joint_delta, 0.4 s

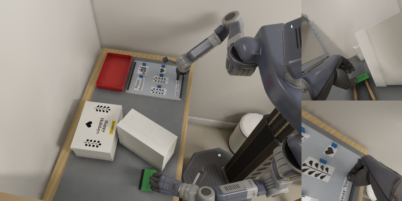R joints 106 79 -127 108 43 -78 141, 225 -499 34, 13 13 -98, -48 -86 -17, 0, tips 15 39 125, 17 50 125, 6 44 70, -10 40 62, -21 39 56. L joints -13 -7 13 99 61 -40 -50, 485 74 82, 39 -46 -80, -77 31 -56, 20, tips 15 -29 125, 21 -64 126, 4 -65 125, -12 -65 122, -28 -67 109. Torso joints 675. Base. Camera 587 379 1209, -12 -53 -84, -98 21 1

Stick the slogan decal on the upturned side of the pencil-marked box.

R491560519544547492513500t501507497i501495498m500500496r500500497l501501497 Lt500500500i500500499m500500500r500500500l500500500 B500500500
